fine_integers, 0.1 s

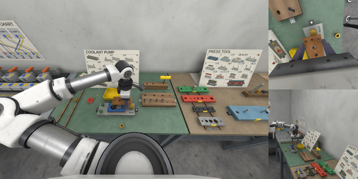R 563 43 120, 0 -1 -100, -100 3 0, 59. Base. Head 0 49. Camera 248 0 576, 66 0 -75, 0 -100 0
56339,4323,12031,21874,-22498,58,5927,0,0,0,7,8496

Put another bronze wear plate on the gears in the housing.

55762,8299,11674,21998,-22425,22,4944,-19,-7,1,7,8496
